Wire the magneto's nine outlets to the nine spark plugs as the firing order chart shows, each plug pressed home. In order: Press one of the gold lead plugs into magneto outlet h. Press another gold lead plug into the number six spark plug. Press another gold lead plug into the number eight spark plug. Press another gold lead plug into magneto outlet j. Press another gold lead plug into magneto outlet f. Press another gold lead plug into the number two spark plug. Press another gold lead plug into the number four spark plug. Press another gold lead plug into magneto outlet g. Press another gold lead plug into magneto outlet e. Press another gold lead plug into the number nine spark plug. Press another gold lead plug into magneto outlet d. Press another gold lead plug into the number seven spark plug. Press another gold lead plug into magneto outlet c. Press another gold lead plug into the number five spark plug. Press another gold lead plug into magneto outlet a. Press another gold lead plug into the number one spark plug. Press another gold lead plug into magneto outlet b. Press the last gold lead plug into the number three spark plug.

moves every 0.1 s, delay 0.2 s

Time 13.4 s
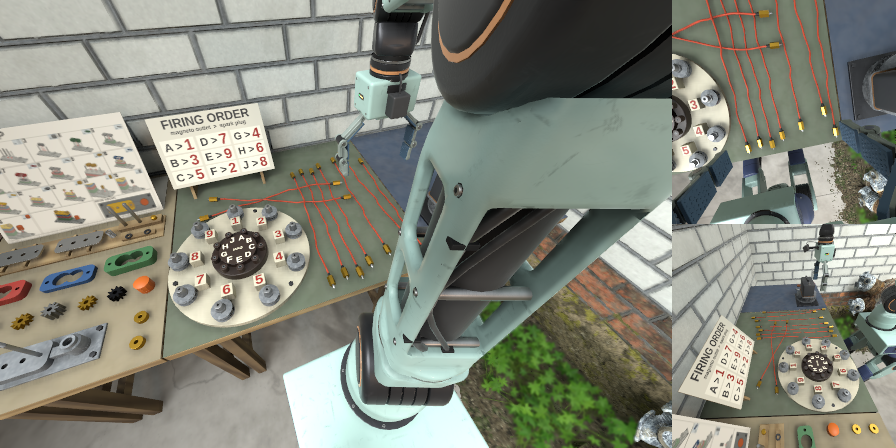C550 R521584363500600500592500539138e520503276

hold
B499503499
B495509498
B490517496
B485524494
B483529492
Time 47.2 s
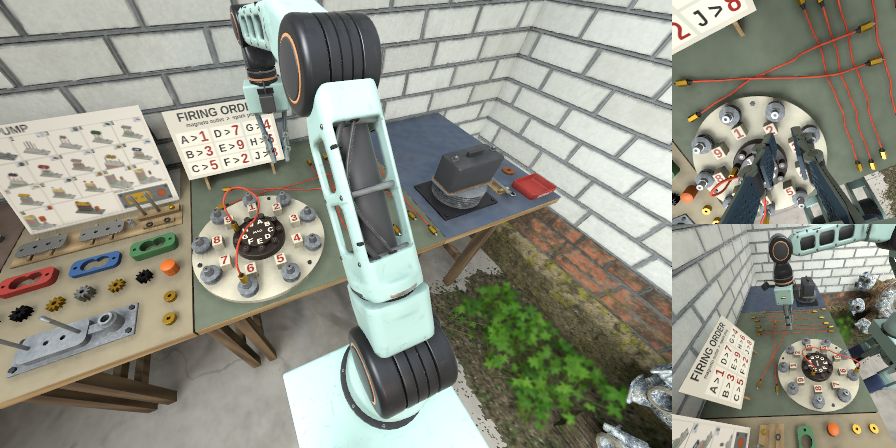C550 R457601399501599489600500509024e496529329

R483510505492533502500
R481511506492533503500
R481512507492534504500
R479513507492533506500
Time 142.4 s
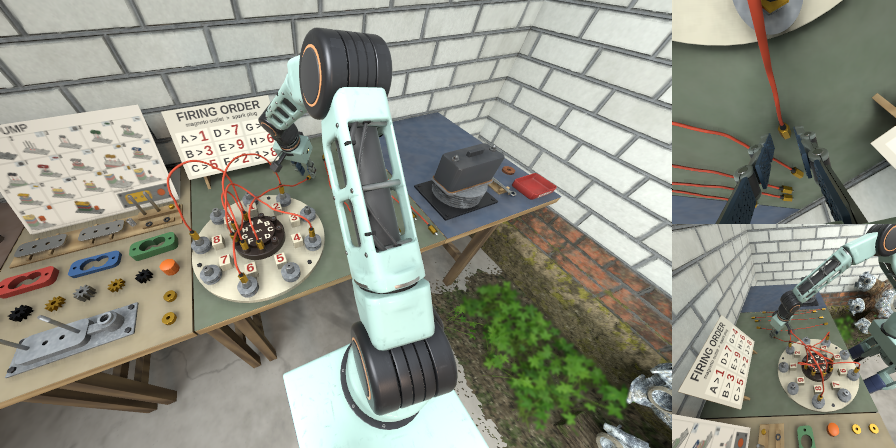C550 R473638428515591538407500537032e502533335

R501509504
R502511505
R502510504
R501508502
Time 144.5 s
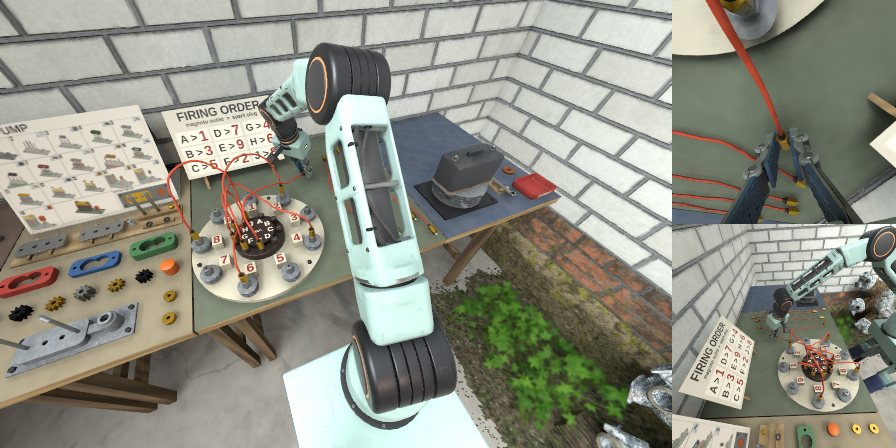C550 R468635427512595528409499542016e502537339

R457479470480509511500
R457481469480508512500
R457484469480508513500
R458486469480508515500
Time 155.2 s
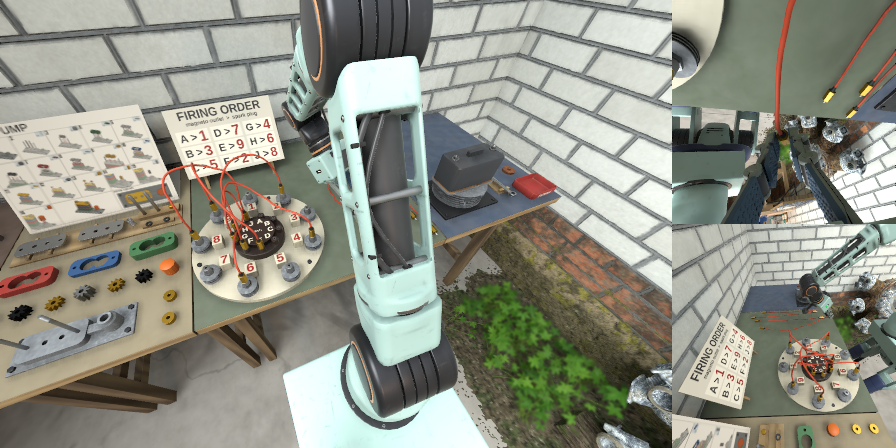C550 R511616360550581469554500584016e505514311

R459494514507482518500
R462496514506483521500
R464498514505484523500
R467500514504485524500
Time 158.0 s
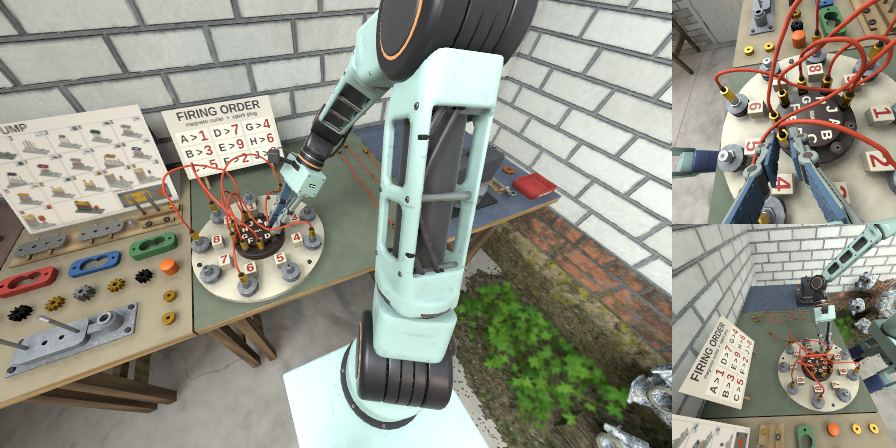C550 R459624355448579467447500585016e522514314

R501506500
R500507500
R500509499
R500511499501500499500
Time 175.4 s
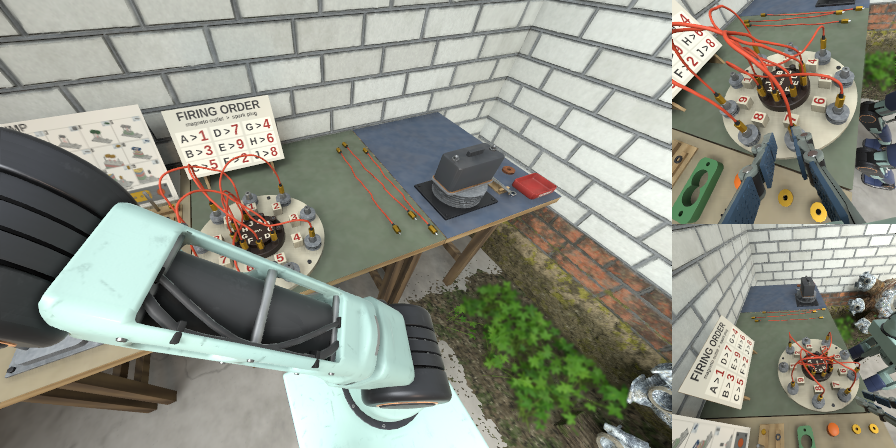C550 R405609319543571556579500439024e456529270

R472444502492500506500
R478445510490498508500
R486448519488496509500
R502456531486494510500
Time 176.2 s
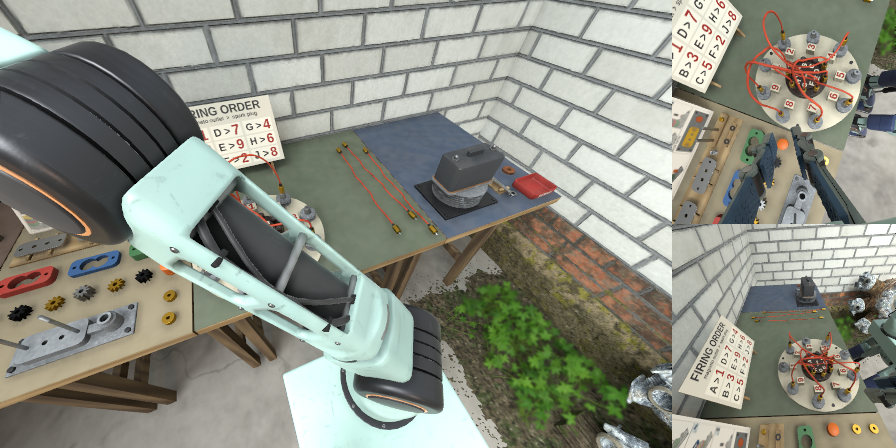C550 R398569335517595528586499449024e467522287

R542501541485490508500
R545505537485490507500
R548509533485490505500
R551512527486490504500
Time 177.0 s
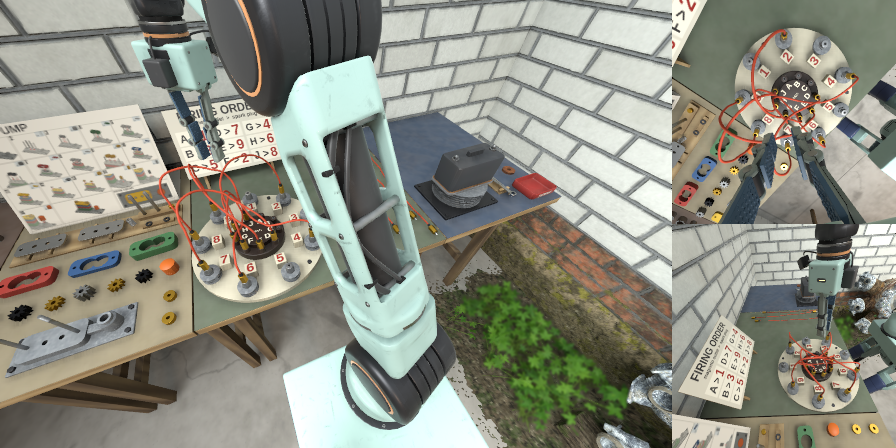C550 R439576364496599485597501478024e495513304

R558524508487491501500
R557525506488492501500
R558526504489492500500
R557527502489492500500
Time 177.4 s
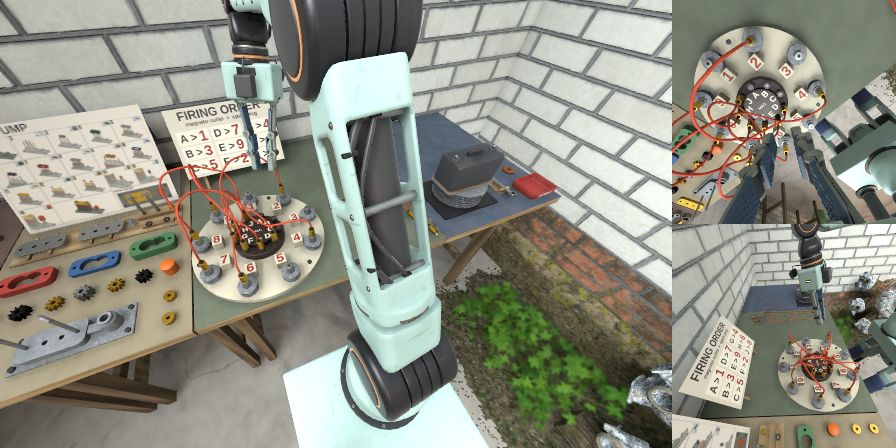C550 R465586368496594466600501490024e502515311

R556528501489492499500
R557529502489492499500
R556529503489491499500
R556530504489491499500
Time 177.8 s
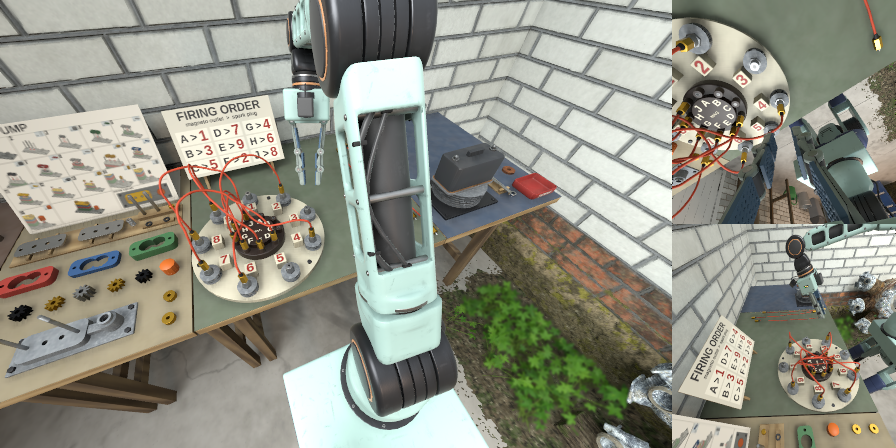C550 R490599369500587451600501502024e507519320

R555531505489491498500
R555532507489491497500
R551533510490490497500
R547534513490490497500
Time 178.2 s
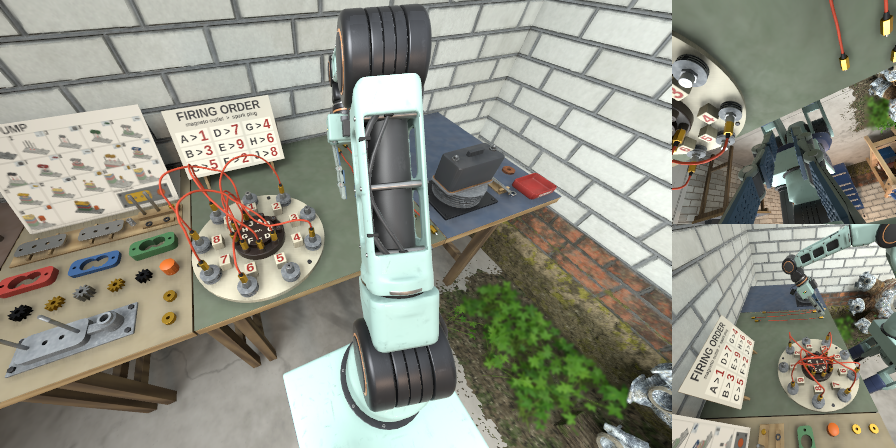C550 R514612371509577437599501515024e512528333

R541534515491490497500
R534533515493491497500
R528530513494492497500
R522526510495493498500
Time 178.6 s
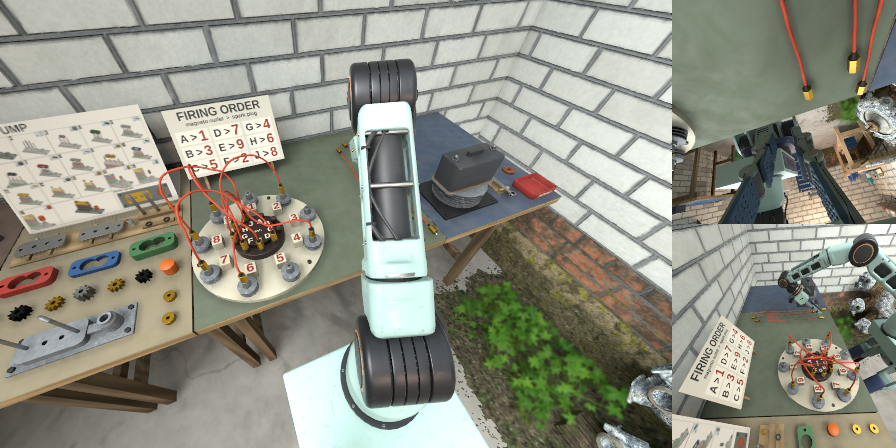C550 R533627377521567428596501529024e516545347

R517524507497494498500
R510519503499496499500
R505513500500498499500
R503507499
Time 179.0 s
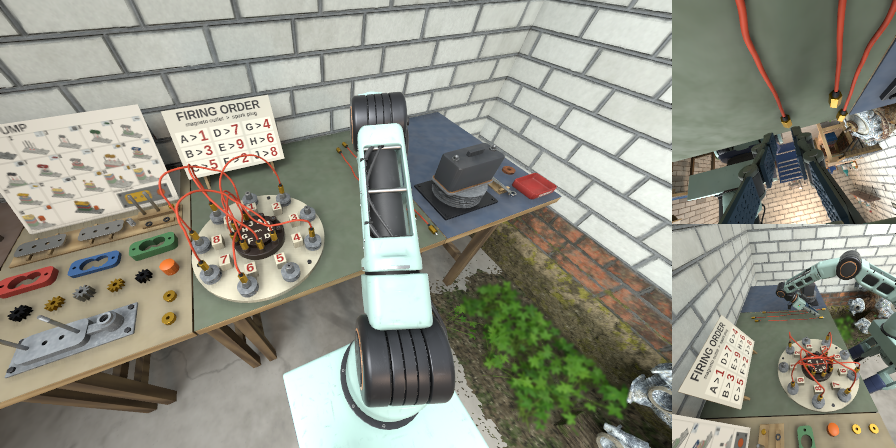C550 R541638380529562427593501537024e517556352

R501502500500500500500
hold
hold
R501504494500499500500
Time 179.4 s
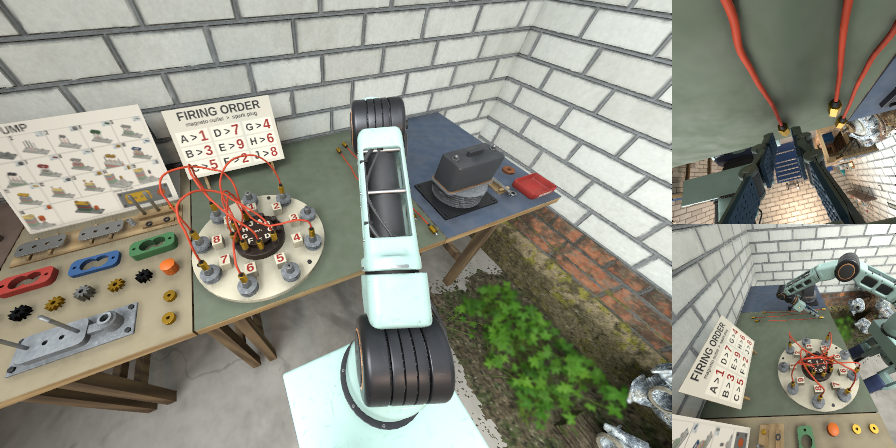C550 R542639380529561427593500537024e517557353

R504509488500498500500
R505510487
R505508489
R503507493
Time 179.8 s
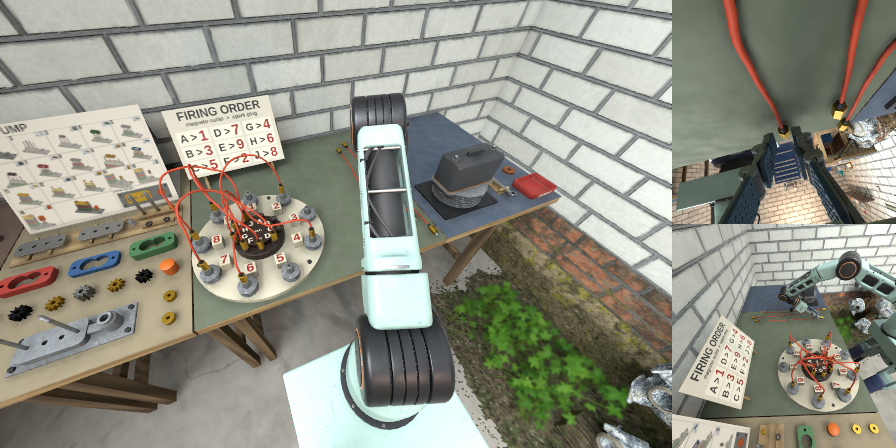C550 R543643376530561427592500539024e517555352

R502506496
hold
hold
R500502500501500500476
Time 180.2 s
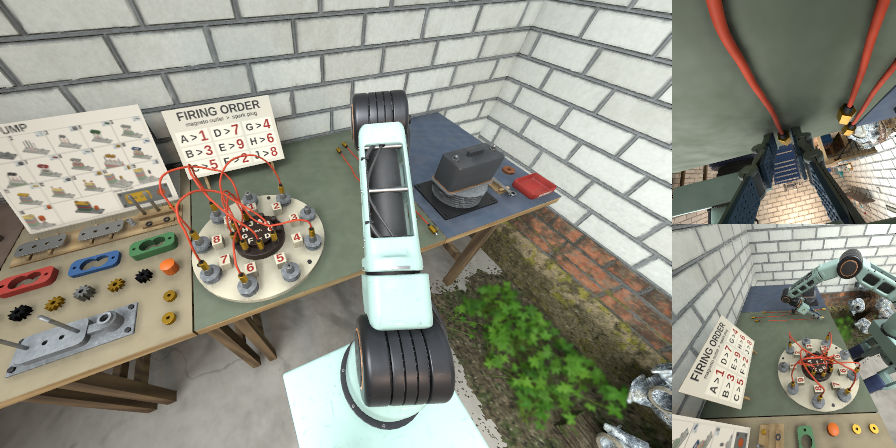C550 R544645374530561427592500539024e518554352

hold
hold
hold
hold
hold
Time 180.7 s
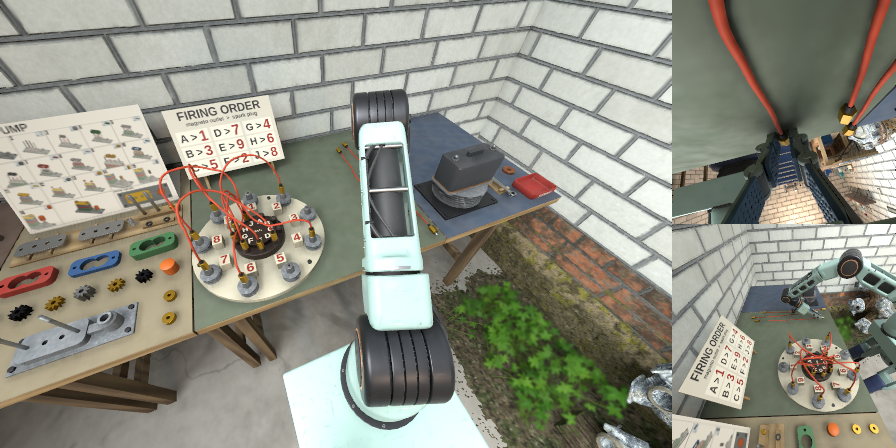C550 R544645374530562427592500539014e518554352

hold
hold
R497491500501497500500
R492481500503494501500
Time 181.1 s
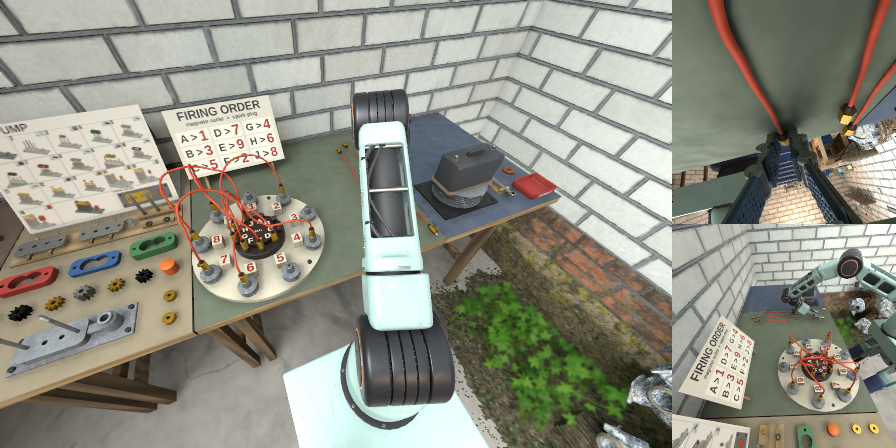C550 R544645374530562427592500539014e518554352

R484476501507490503500
R479478502509485505500
R473481503510481507500
R468483503511478510500
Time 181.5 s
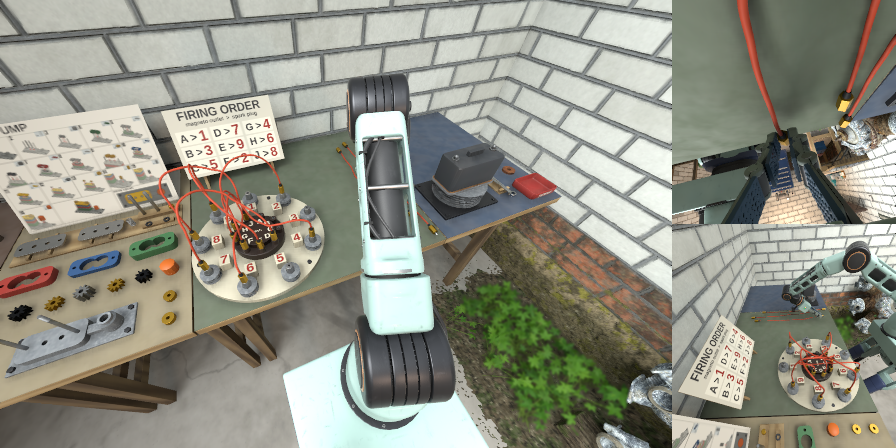C550 R539637374536568436587500549014e513540343

R465484504512478512500
R463484505513480513500
R462485507512481515500
R459485507511482517500
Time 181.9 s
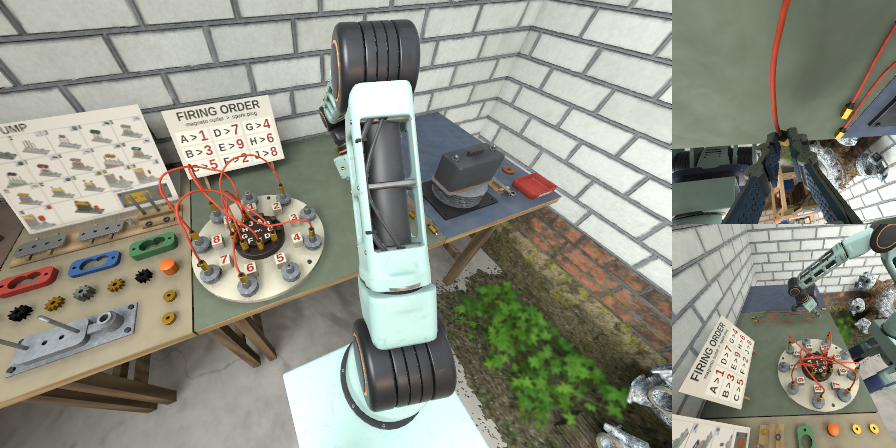C550 R525630376542583463566500575014e510523326

R458485507510483518500
R458486506509483519500
R459487502508484520500
R460487498507484521500
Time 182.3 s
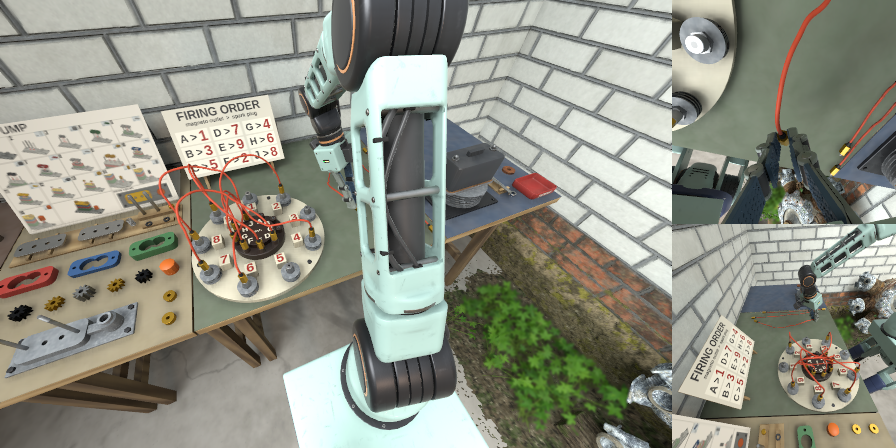C550 R506623378526596488543500590014e513513312

R463488492505483521500
R466489485504482522500
R468491479502482523500
R470493476501482523500
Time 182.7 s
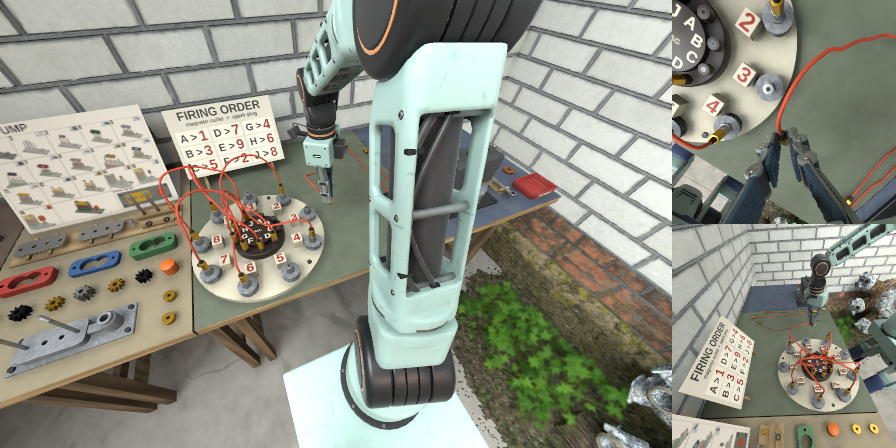C550 R489618376497600501518500598014e517508300

R469498478499484522500
R469503483498487521500
R470507489498489520500
R473509493497491518500
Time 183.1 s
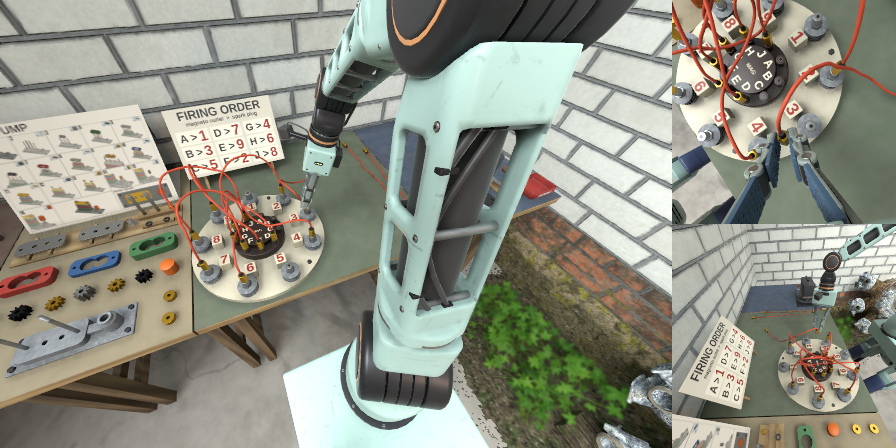C550 R476615367464593498493500600014e521506296

R476511495497494514500
R481512497498496511500
R486513497499497507500
R492512498499498504500
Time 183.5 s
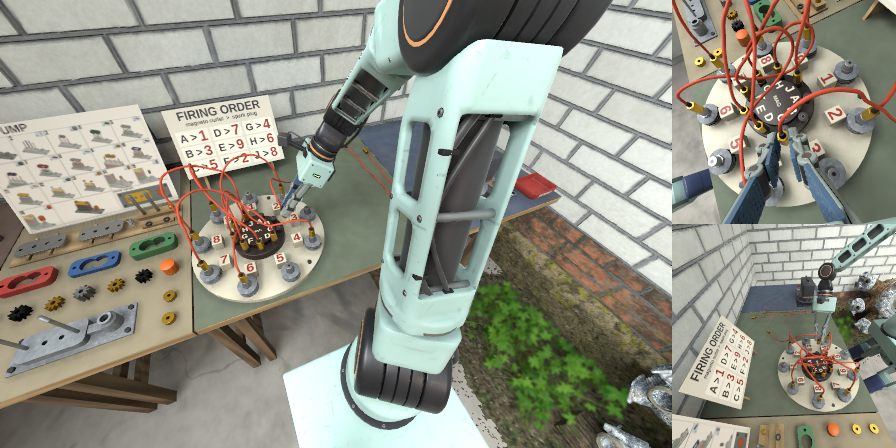C550 R464619364444582489481500598014e524510306

R496507498
hold
hold
hold
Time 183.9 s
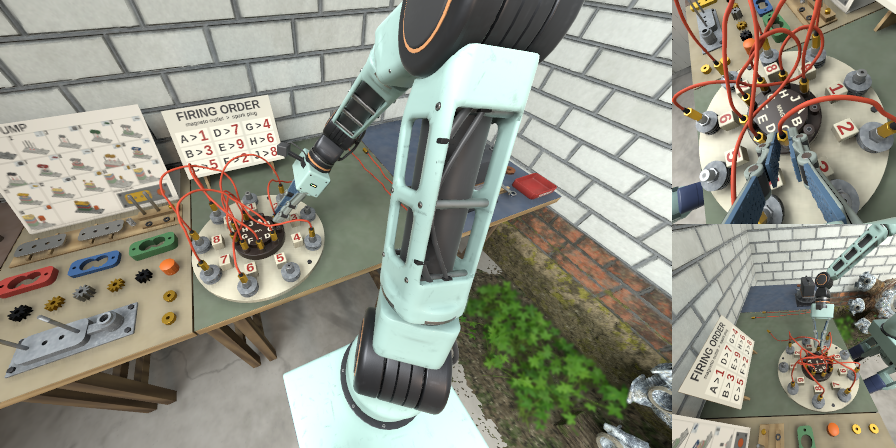C550 R461623363440579487478500598014e525512309

hold
hold
hold
hold
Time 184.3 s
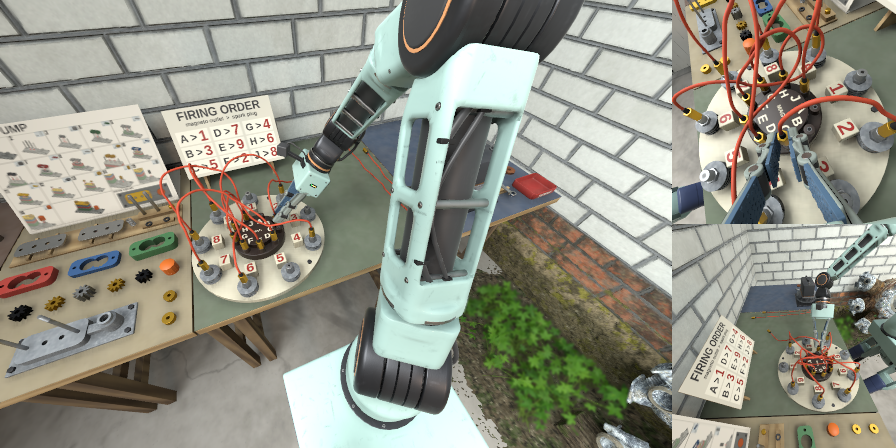C550 R461623363440579487479500598014e525512309

hold
hold
hold
R500503500
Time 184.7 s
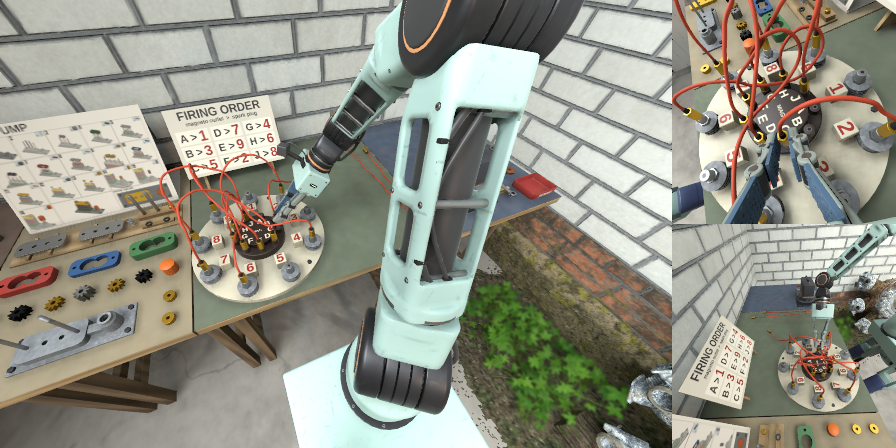C550 R461623363440579487479500598014e525512309

R501507501
R501507501
R500506500
R500507499
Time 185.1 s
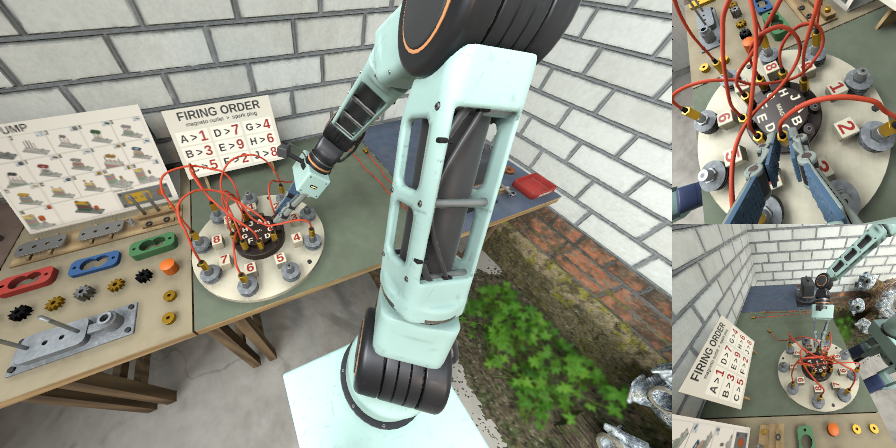C550 R461625363440579487478500598014e526513311

R500509500
R500511500501500499500
R500513500501500497500
R500514500
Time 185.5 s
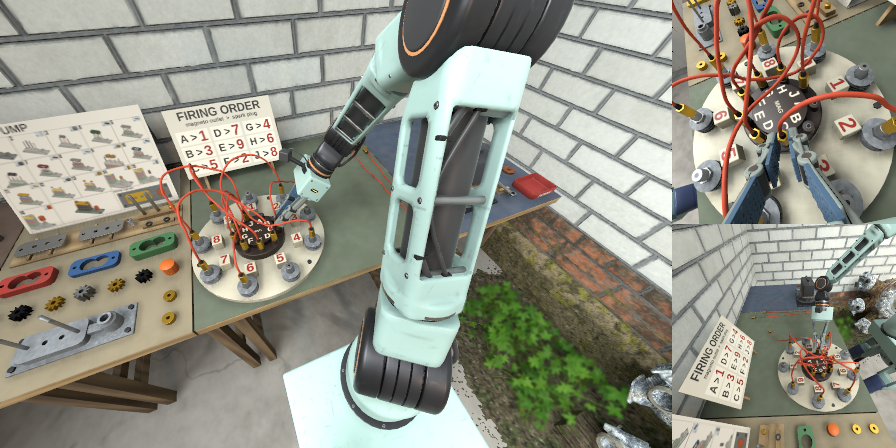C550 R461628364440579487479500598014e526513313

R500514500500500497500
hold
R500514500500500496500
hold
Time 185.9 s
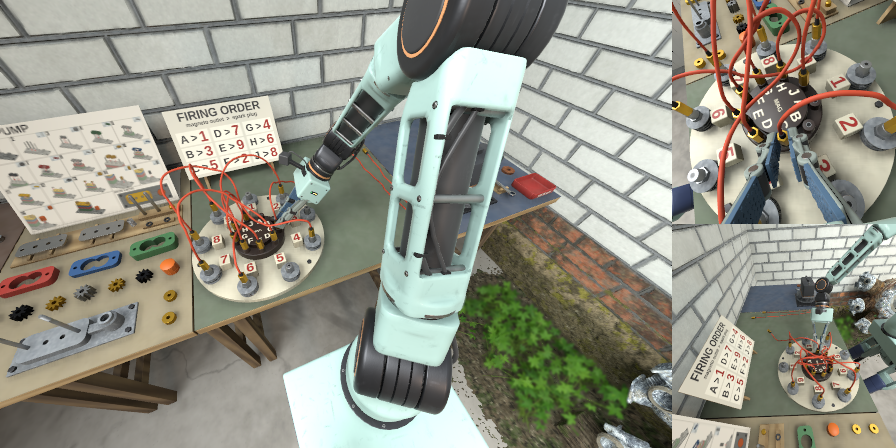C550 R461629364440579487478499598014e526514314

hold
R500506500500500498500
R500500500499500499500
R500498500
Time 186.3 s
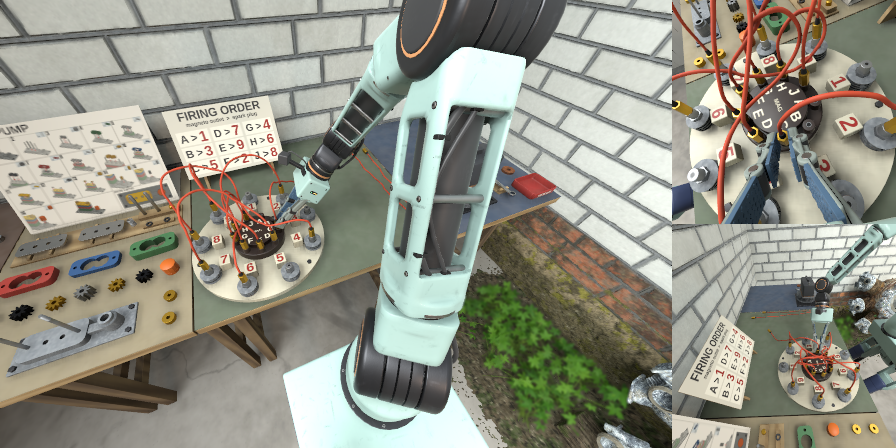C550 R461629364440579487478499598014e526514313

R500498500500500500500
hold
hold
R500500500500500500500
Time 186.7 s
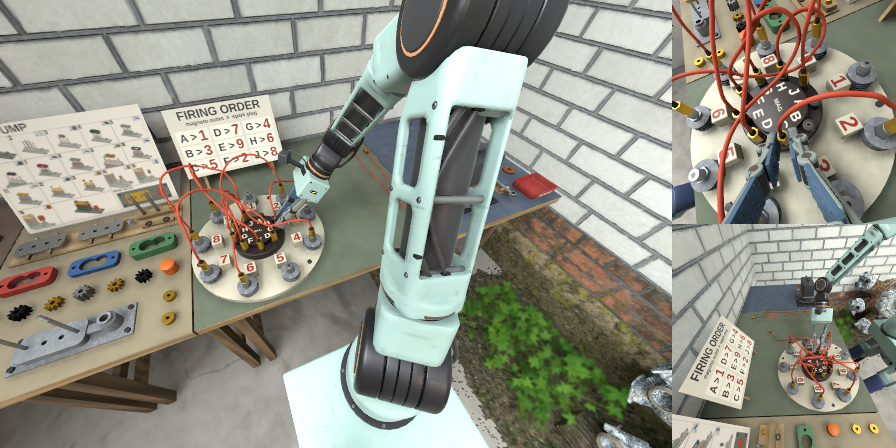C550 R461629363441579487478500598014e526513312

hold
hold
hold
R500500500500500500510
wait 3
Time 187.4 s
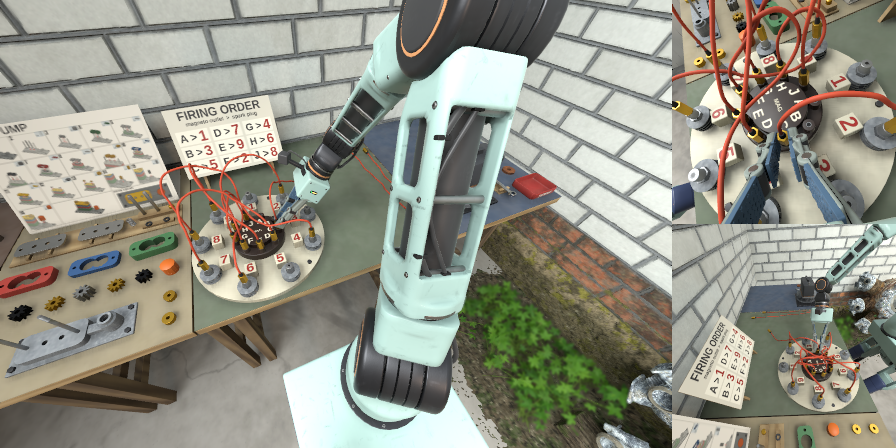C550 R461629363441580487478500598014e526513313

R501500500
R506493502
R512485505500500498500
R515481513502497494500
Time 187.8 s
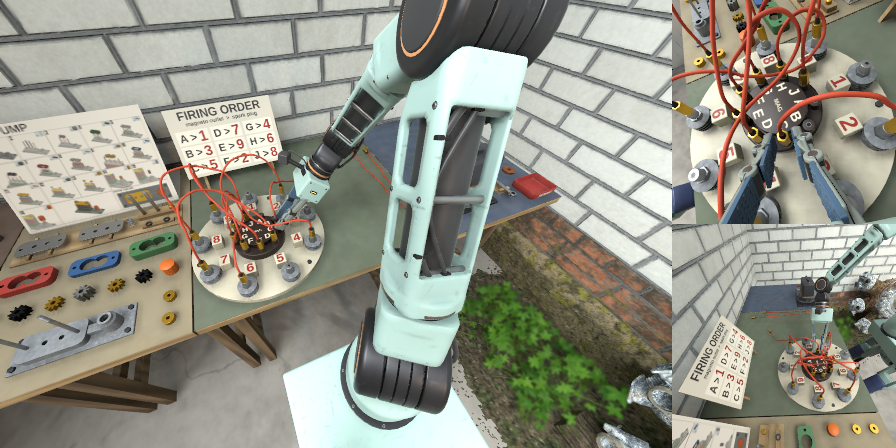C550 R461628363441580487478500598024e526513312

R516481522503495489500
R514486532504492483500
R509493537506490479500
R505499542508490477500
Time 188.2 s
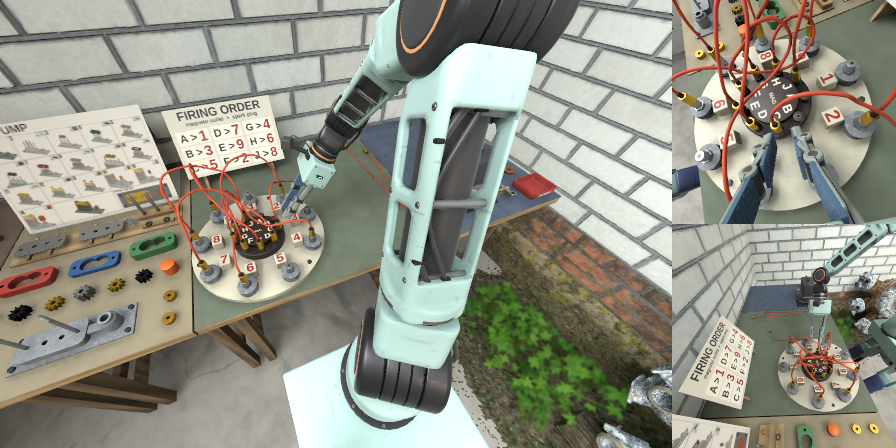C550 R468620371452587487473499596024e523512311

R504501544509489477500
R502503544510489478500
R501504545512489479500
R500505545513489479500
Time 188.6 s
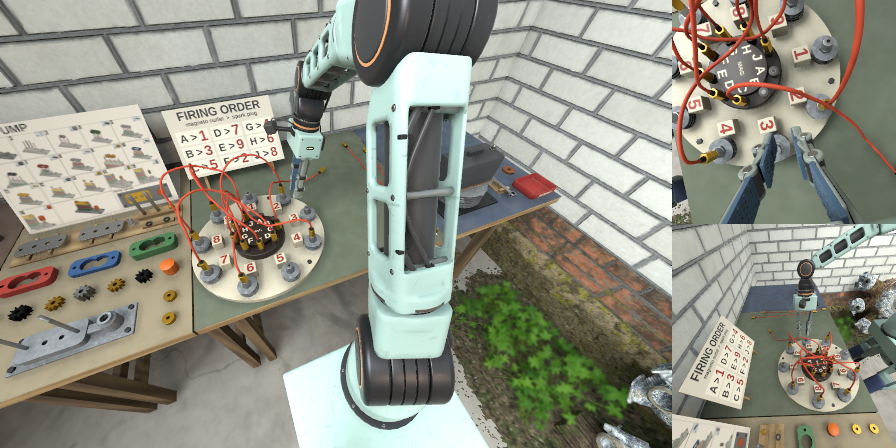C550 R471619389485599493458500591024e512518321

R500505545513488479500
R499506546514488480500
R498507547514488481540
R498508545515488483540
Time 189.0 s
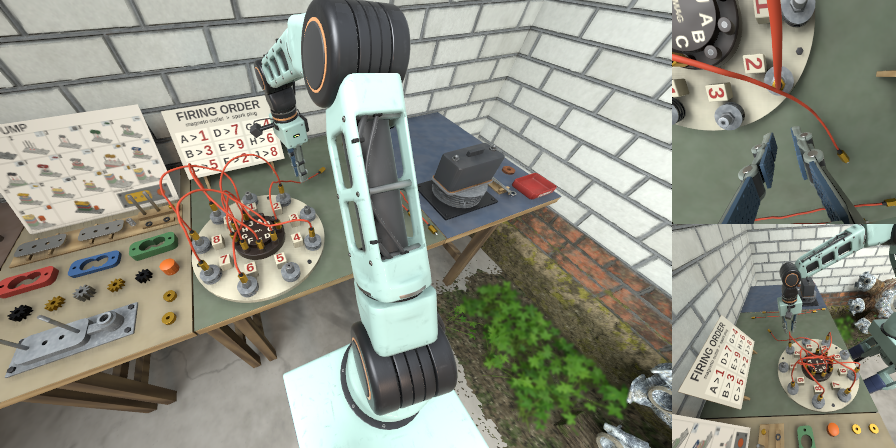C550 R471621409516598510443500582024e499527328

R498510542514489485540
R498510537513490487540
R497513532512491489540
R498515526510492491532
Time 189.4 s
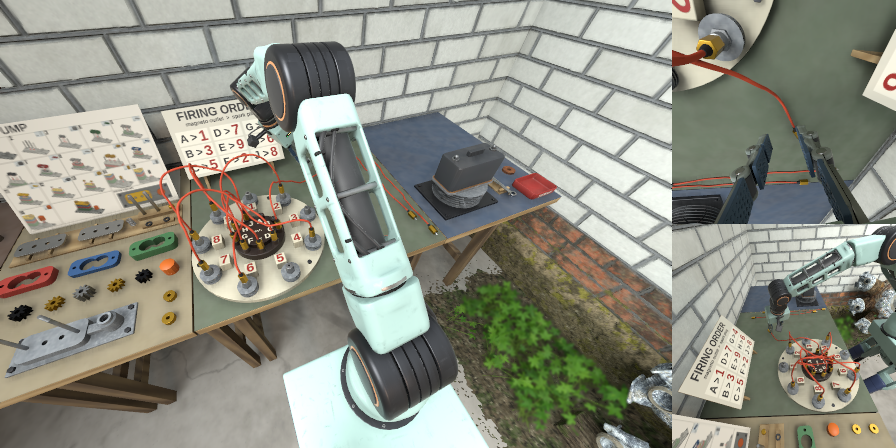C550 R471624428535588533431501572051e488537333

R499516521508494494500
R501516515505496496500
R501515508503498498500
R502509504
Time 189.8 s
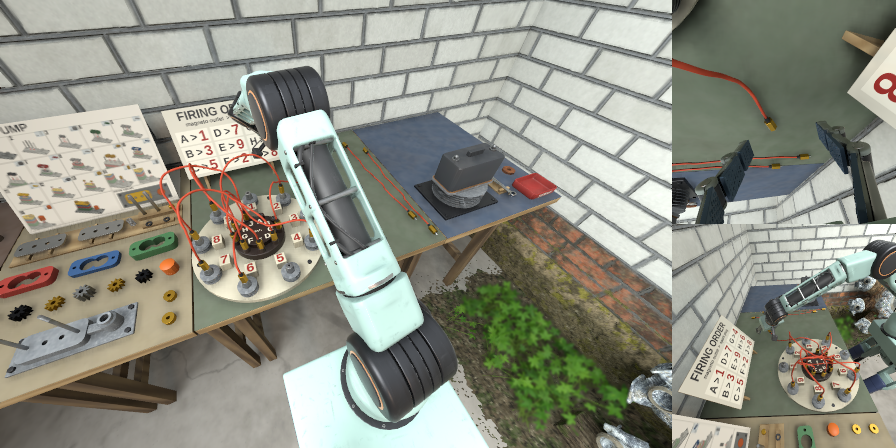C550 R471630438541578548424500565090e482543335

hold
hold
hold
R509503493500497500460
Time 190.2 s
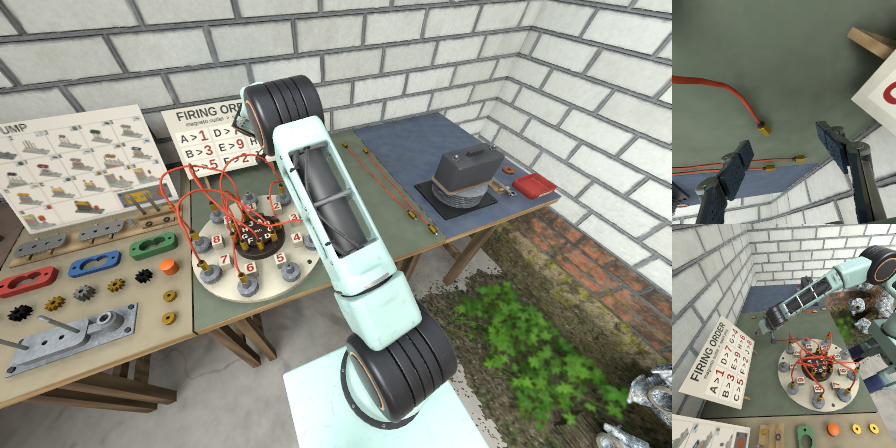C550 R471633440541576550423500564090e481544336

R518507488499495500460
R522511490499495500460
R520515496499496500460
R513515502500498500462
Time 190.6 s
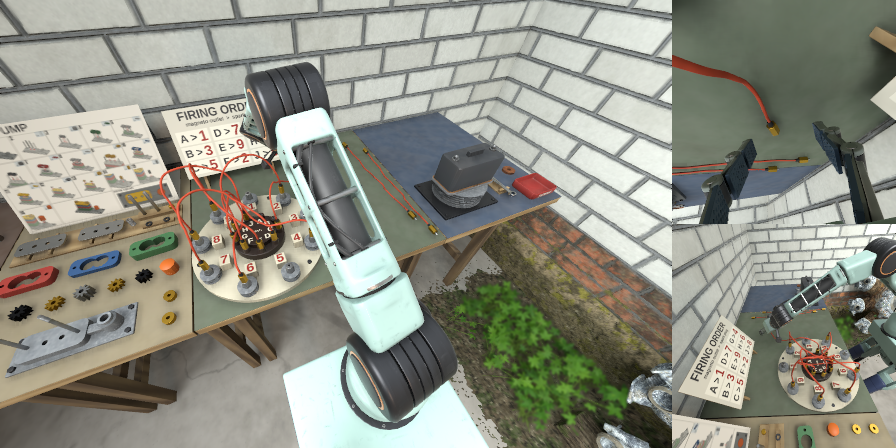C550 R477636437539577552420500560070e484539333

R507511505
R505510506
R506510507
R504508506
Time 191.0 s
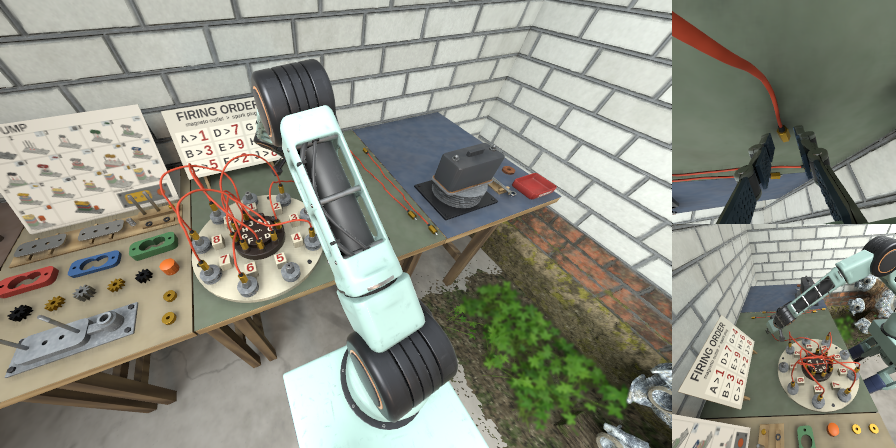C550 R482642438538577552419500558032e486540335

R502507504
hold
R500502500
R500502500499500500468
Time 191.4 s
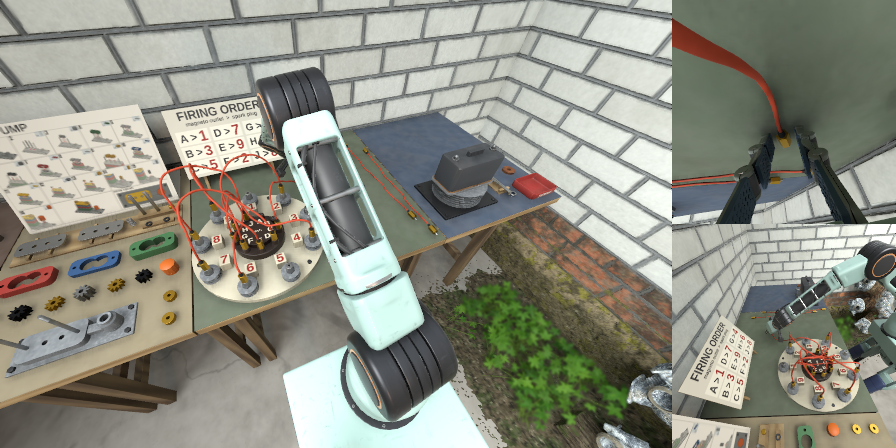C550 R483644440538576552419500558032e485542337

hold
hold
hold
hold
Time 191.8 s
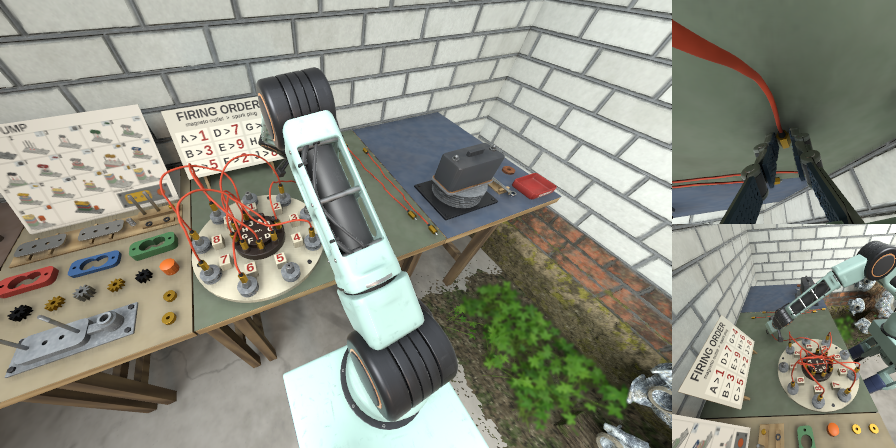C550 R483644440537577552419500558017e486542337

hold
hold
hold
R500490496499501501500
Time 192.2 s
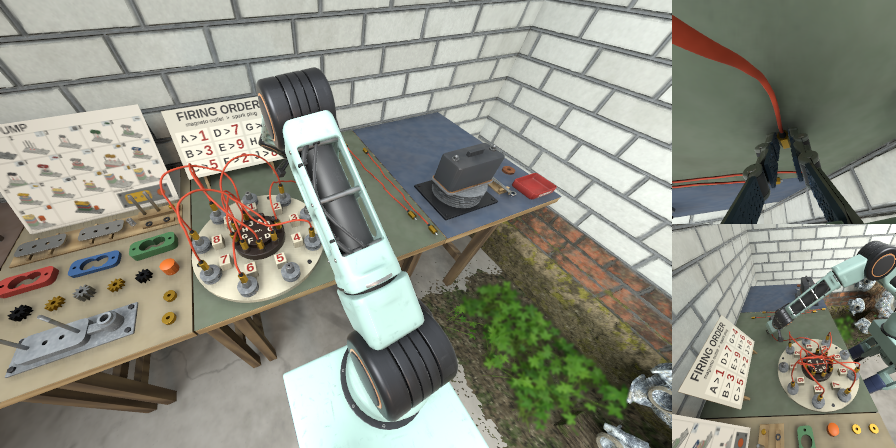C550 R483644440537577552419500558016e486542337

R500478491497502502500
R501470480494504505500
R503471468490506508500
R506474457486508511500
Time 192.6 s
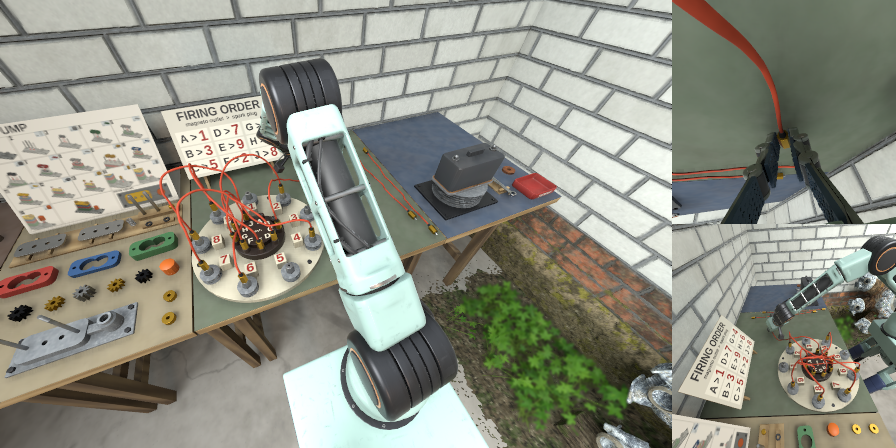C550 R483636435536580547421500561016e490536333

R508476451484509513500
R510477447483509515500
R511478446483508515500
R511480446483508516500
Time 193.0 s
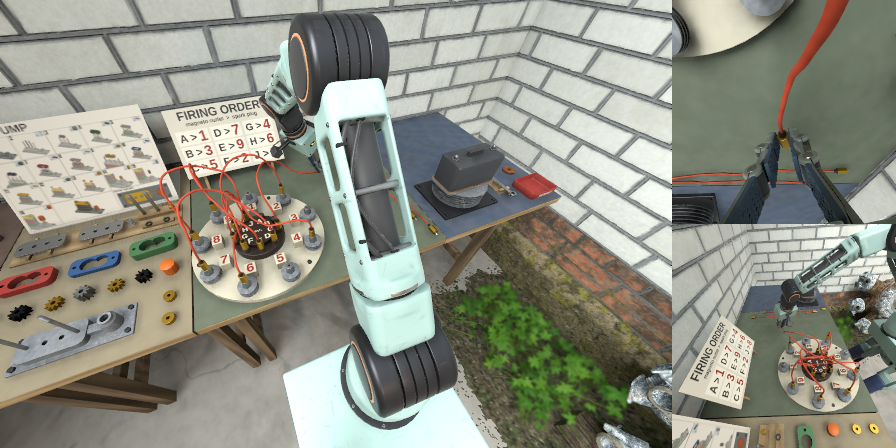C550 R486626415524594525429499570016e503523325

R511482445484508517500
R511484445484507517500
R510487444484507517500
R510490443485507518500
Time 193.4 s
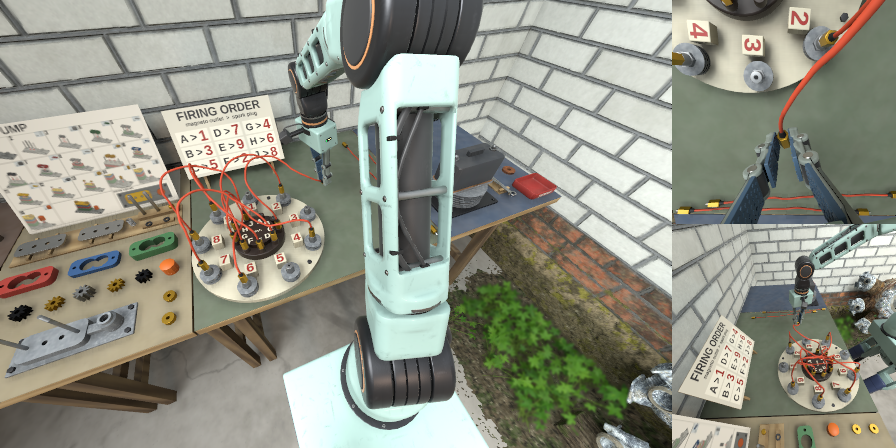C550 R491617391501600502437499577016e516514314

R510492442486507518500
R510495441487506518500
R508498441487506518500
R505500442487506518500
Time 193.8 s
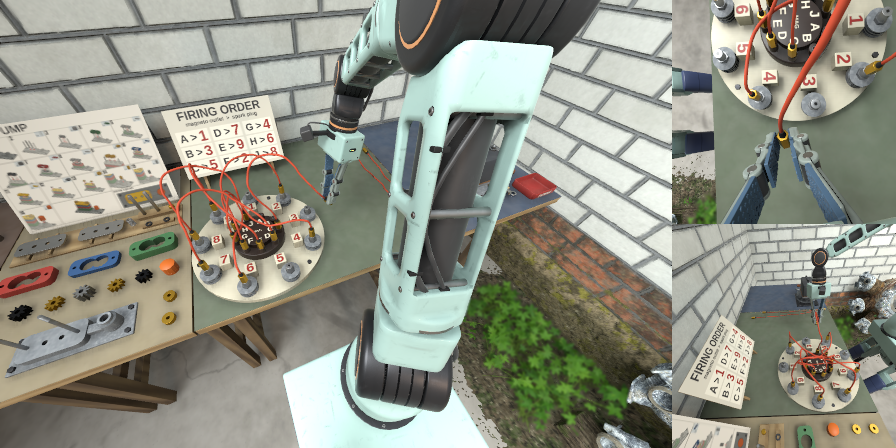C550 R495614366474595484445499583016e524508300

R500502442488506519500
R489503447489506519500
R478504456490506517500
R468507470491506514500
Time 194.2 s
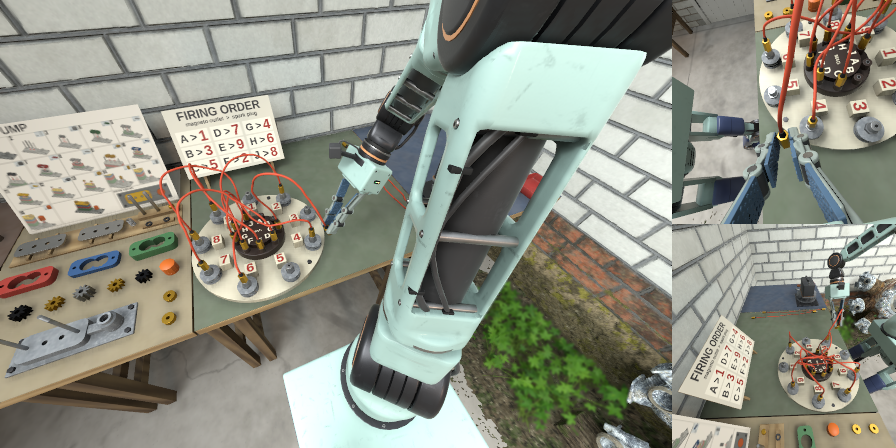C550 R496615344450583474452499588016e526506292

R463508484494505511500
R465509492496503508500
R471510494497503505500
R480511496499503503500
